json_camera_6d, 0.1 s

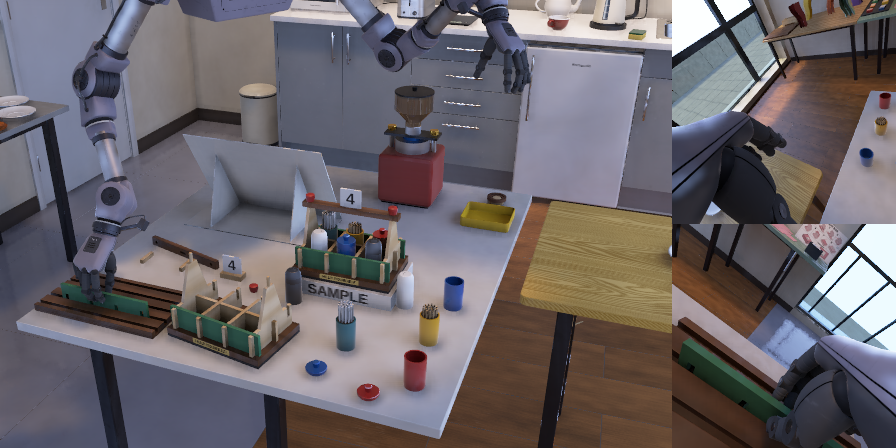R -541 162 1739, 0 90 44, -37 41 -83, 16, tips 15 31 124, 22 62 126, 5 62 125, -11 40 66, -27 38 59. L 378 -343 1790, -17 90 40, -54 -43 72, 96, tips 15 12 123, 26 -105 124, 5 -106 125, -16 -106 122, -40 -102 103. Base. Camera 966, -1 -90 -44
{"right": {"position": [-0.541, 0.162, 1.739], "rotation": [0.929, 0.161, -0.333, -0.370, 0.413, -0.832], "gripper": 0.016, "thumb": [0.015, 0.031, 0.124], "index": [0.022, 0.062, 0.126], "middle": [0.005, 0.062, 0.125], "ring": [-0.011, 0.040, 0.066], "little": [-0.027, 0.038, 0.059]}, "left": {"position": [0.378, -0.343, 1.790], "rotation": [-0.824, 0.095, -0.559, -0.541, -0.427, 0.725], "gripper": 0.096, "thumb": [0.015, 0.012, 0.123], "index": [0.026, -0.105, 0.124], "middle": [0.005, -0.106, 0.125], "ring": [-0.016, -0.106, 0.122], "little": [-0.040, -0.102, 0.103]}, "base": [0.000, 0.000, 0.000]}

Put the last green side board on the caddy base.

{"right": {"position": [-0.540, 0.162, 1.739], "rotation": [0.929, 0.161, -0.334, -0.370, 0.413, -0.832], "gripper": 0.014, "thumb": [0.015, 0.032, 0.124], "index": [0.022, 0.060, 0.126], "middle": [0.005, 0.062, 0.125], "ring": [-0.011, 0.040, 0.066], "little": [-0.027, 0.038, 0.059]}, "left": {"position": [0.378, -0.343, 1.790], "rotation": [-0.824, 0.094, -0.559, -0.541, -0.427, 0.725], "gripper": 0.096, "thumb": [0.015, 0.012, 0.123], "index": [0.026, -0.105, 0.124], "middle": [0.005, -0.106, 0.125], "ring": [-0.016, -0.106, 0.122], "little": [-0.040, -0.102, 0.103]}, "base": [0.000, 0.000, 0.000]}
